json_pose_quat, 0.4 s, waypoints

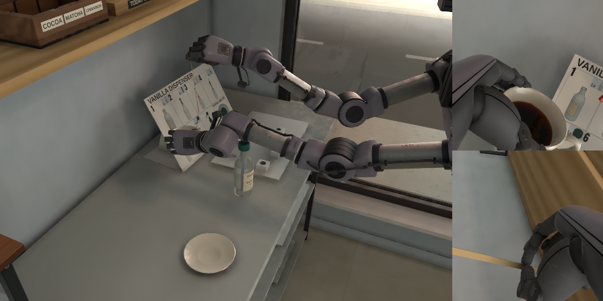R 842 -49 1225, 95 -18 -27, 32 71 63, 0, tips 15 37 109, 21 51 109, 5 45 65, -12 42 57, -28 39 52. L 829 41 995, 31 -80 -51, -94 -34 -3, 86, tips 14 4 125, 25 -99 126, 5 -94 126, -15 -91 121, -37 -90 109. Base. Camera 389 1059 1694, 24 -79 -57, -96 -29 0
{"right": {"position": [0.842, -0.049, 1.225], "rotation": [0.583, 0.348, 0.718, 0.158], "gripper": 0.000, "thumb": [0.015, 0.037, 0.109], "index": [0.021, 0.051, 0.109], "middle": [0.005, 0.045, 0.065], "ring": [-0.012, 0.042, 0.057], "little": [-0.028, 0.039, 0.052]}, "left": {"position": [0.829, 0.041, 0.995], "rotation": [0.272, 0.708, -0.506, 0.411], "gripper": 0.086, "thumb": [0.014, 0.004, 0.125], "index": [0.025, -0.099, 0.126], "middle": [0.005, -0.094, 0.126], "ring": [-0.015, -0.091, 0.121], "little": [-0.037, -0.090, 0.109]}, "base": [0.000, 0.000, 0.000]}

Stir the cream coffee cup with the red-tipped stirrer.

{"right": {"position": [0.862, -0.008, 1.214], "rotation": [0.647, 0.220, 0.707, 0.183], "thumb": [0.016, 0.043, 0.105], "index": [0.021, 0.049, 0.109], "ring": [-0.011, 0.041, 0.058], "little": [-0.027, 0.039, 0.053]}, "left": {"position": [0.829, 0.041, 0.996], "gripper": 0.071, "thumb": [0.016, -0.011, 0.128], "index": [0.030, -0.090, 0.128], "middle": [0.003, -0.081, 0.125], "little": [-0.038, -0.090, 0.109]}}
